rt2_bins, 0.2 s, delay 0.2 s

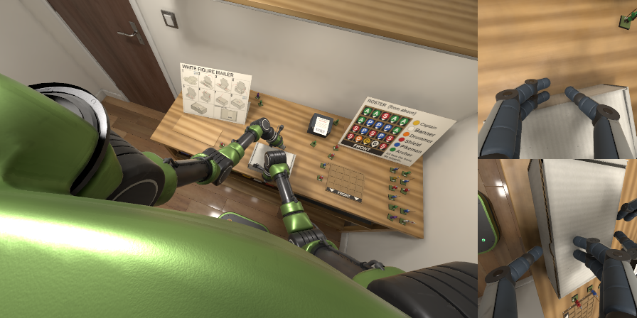R 452 -9 75, 45 0 -89, 89 1 45, 46, tips 0 -32 145, 12 32 146, -12 32 146. L 614 2 78, 34 -16 -93, -27 -96 7, 22, tips 0 20 146, 12 -19 147, -12 -19 147. Base. Head 22 67. Camera 88 22 999, 36 15 -92, 37 -93 0

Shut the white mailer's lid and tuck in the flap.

0 125 126 144 128 126 128 175 128 135 128 128 122 128 128 122 128 130 130 145 129 129 130 196 128 132 128 128 125 128 128 124 128 128 128 128 128 128
